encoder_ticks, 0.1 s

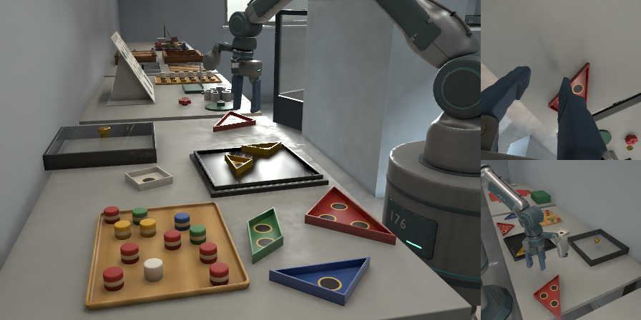R joints 67 43 80 2 52 79, 293 -617 85, 6 -8 -99, 54 -84 10, 52. Torso joints 106. Base. Camera 854 653 394, -38 -86 -33, -91 41 0
2815,2536,2954,2067,2635,2946,52,106,0,0,2048

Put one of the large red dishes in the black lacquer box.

2846,2640,2751,2072,2747,2781,52,106,0,0,2048
